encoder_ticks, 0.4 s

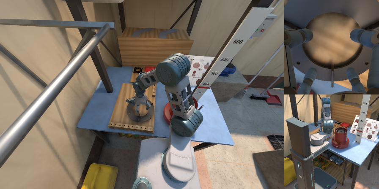R joints 6 -57 26 122 0 32 66, 432 236 76, 0 -1 -100, 97 -26 0, 95, tips 0 -57 157, 57 0 157, 0 57 157, -57 0 157. Torso joints 589. Base. Head 7 53. Camera 14 172 793, 60 7 -79, 12 -99 0
2116,1401,2341,3438,2050,2417,2796,95,0,-57,157,57,0,157,0,57,157,-57,0,157,589,0,0,2048,2127,2647

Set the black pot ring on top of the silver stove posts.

2116,1406,2386,3437,2046,2369,2793,95,0,-57,157,57,0,157,0,57,157,-57,0,157,589,0,0,2048,2127,2647
